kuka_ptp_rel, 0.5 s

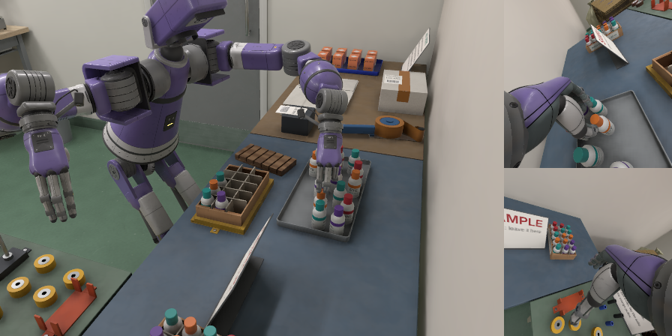R joints 124 112 -67 115 -100 86 -150, 330 -540 274, 0 0 -100, 86 -50 0, 96, tips 15 -12 123, 21 106 124, 4 106 125, -13 107 122. L joints 123 22 -103 69 110 -46 -20, 628 2 118, 0 0 -100, -50 87 0, 38, tips 15 -20 124, 24 -73 126, 6 -73 125, -10 -40 66. Torso joints 407. Base. Camera 1018 -839 741, -51 68 -53, 81 59 -2

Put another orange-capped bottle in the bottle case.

L: PTP_REL {A1 -2.19, A2 -0.19, A3 -0.11, A4 -0.41, A5 -1.17, A6 1.55, A7 -0.43}
L: GRIP(25.5)
L: SET_thumb({thumb_x 0.0, thumb_y -6.7, thumb_z 0.0})
L: SET_index({index_x 0.0, index_y 7.9, index_z 0.0})
L: SET_middle({middle_x 0.0, middle_y 6.5, middle_z 0.0})
